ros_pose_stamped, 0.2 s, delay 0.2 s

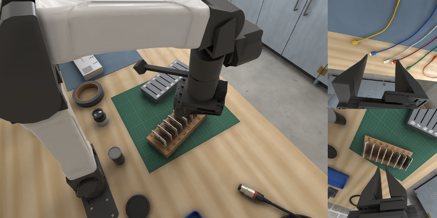R 327 -287 936, -4 4 -100, 67 74 0, 15. L 397 295 926, -1 2 -100, 1 100 2, 75. Camera 190 -535 1340, 22 55 -81, 87 -48 -9
right_pose: {position: {x: 0.3267, y: -0.2867, z: 0.9359}, orientation: {x: -0.358, y: -0.933, z: -0.012, w: 0.028}}
right_gripper: {position: 0.0153}
left_pose: {position: {x: 0.3974, y: 0.2950, z: 0.9259}, orientation: {x: -0.003, y: -1.000, z: -0.009, w: 0.003}}
left_gripper: {position: 0.0750}

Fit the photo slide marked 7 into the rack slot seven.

right_pose: {position: {x: 0.3026, y: -0.2838, z: 0.9329}, orientation: {x: -0.478, y: -0.878, z: -0.006, w: 0.020}}
